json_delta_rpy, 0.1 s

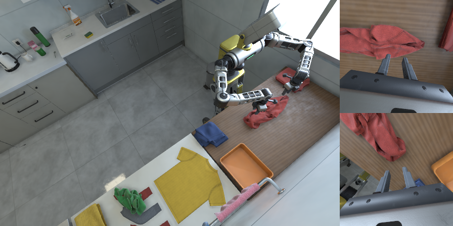R 396 -164 212, 0 0 -100, 86 -50 0, 34. L 417 153 186, -3 -2 -100, 22 97 -3, 33. Base. Camera 647 -925 1345, -48 18 -86, 55 82 -14

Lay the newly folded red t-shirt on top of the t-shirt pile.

{"left": {"position": {"x": -0.1, "y": -3.6, "z": -3.9}, "rotation": {"roll": -0.1, "pitch": 0.3, "yaw": 3.8}}}
